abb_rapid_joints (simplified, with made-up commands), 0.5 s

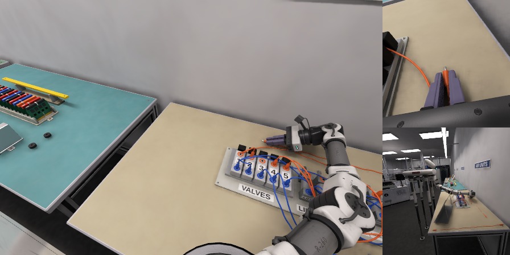R joints 44 75 -82 40 -48 91 -99, 864 -88 15, -2 85 -53, 100 2 0, 11. Torso joints 656. Base. Camera 245 32 593, 67 29 -69, 39 -92 0
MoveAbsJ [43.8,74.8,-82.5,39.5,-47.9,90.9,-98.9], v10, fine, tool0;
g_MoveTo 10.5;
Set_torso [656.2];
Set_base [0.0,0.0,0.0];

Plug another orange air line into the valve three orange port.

MoveAbsJ [45.9,78.1,-83.2,45.5,-49.3,89.6,-93.8], v50, fine, tool0;
g_MoveTo 0.2;
Set_base [-0.1,0.0,0.0];
